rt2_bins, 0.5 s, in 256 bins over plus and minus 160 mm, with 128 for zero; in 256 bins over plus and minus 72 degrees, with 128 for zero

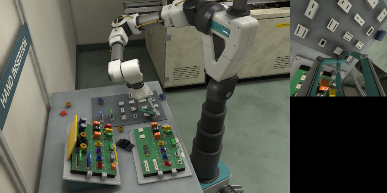R 306 -113 15, -26 6 -96, -94 21 27, 26, tips 0 21 186, 16 9 201, -16 9 201. Base. Camera 758 748 892, -35 -71 -61, -89 45 -1

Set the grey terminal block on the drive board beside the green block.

0 127 128 133 128 128 128 239 128 128 128 128 128 128 128 128 128 128 128 128
